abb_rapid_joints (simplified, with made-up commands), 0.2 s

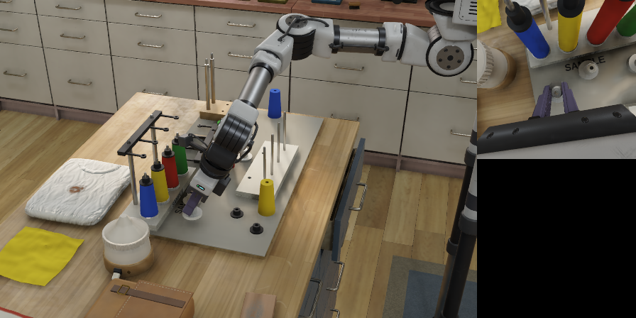R joints -10 96 -105 82 -110 77 96, 723 447 59, 46 0 -89, 1 -100 0, 21. Torso joints 622. Base. Camera 234 1516 897, 28 -80 -52, -95 -33 -1
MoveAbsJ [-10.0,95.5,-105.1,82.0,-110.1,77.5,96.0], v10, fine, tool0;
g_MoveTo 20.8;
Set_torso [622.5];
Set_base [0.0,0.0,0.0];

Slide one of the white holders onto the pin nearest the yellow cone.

MoveAbsJ [-5.9,99.4,-102.3,89.9,-107.7,80.8,98.1], v300, fine, tool0;
g_MoveTo 15.9;
Set_base [0.1,0.0,0.0];
